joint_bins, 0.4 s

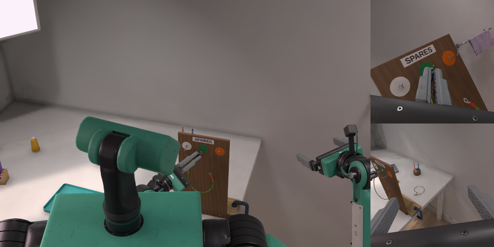R joints -4 47 61 131 -91 84 -17, 416 -498 1165, 89 33 -32, 39 -91 15, 110. L joints 22 0 -42 104 -137 13 -63, 580 -163 1021, 57 -77 30, -51 -61 -60, 5. Torso joints 604. Base. Camera -699 -132 2008, 83 0 -56, -1 -100 -2

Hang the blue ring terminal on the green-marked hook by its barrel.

128 128 128 128 128 128 128 255 128 128 128 128 128 128 128 56 128 128 128 128
